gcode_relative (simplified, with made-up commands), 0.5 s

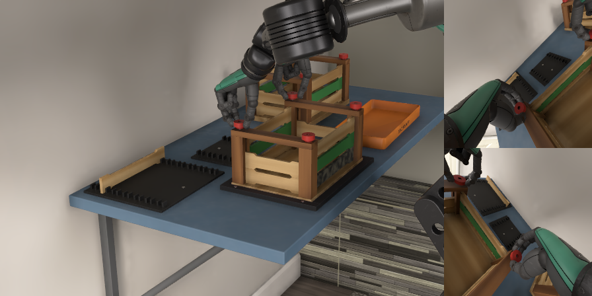R 518 -127 156, -1 -1 -100, 93 36 -1, 19, tips 15 30 124, 24 64 125, 6 64 125, -10 41 57, -22 41 51. L 519 122 157, 0 0 -100, -98 20 0, 19, tips 15 -30 124, 24 -63 125, 6 -64 125, -10 -42 56, -22 -41 51. Base. Camera -285 1435 667, 51 -79 -35, -84 -54 -3

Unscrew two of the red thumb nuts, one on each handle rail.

T1 G91 G1 X0.9 Y-0.9 Z1.1 A0.4 B-0.4 C35.4 S3.8
T1 M100 (middle) -0.6 -1.0 -0.3
T1 M100 (ring) -0.4 1.6 -0.4
T1 M100 (little) -0.4 0.9 -1.1
T2 G91 G1 X-0.3 Y0.0 Z0.5 A-0.2 B0.3 C35.7 S3.6
T2 M100 (thumb) -1.1 -0.2 -1.0
T2 M100 (ring) -0.4 -0.7 -1.0
T2 M100 (little) -0.5 -1.3 -1.1
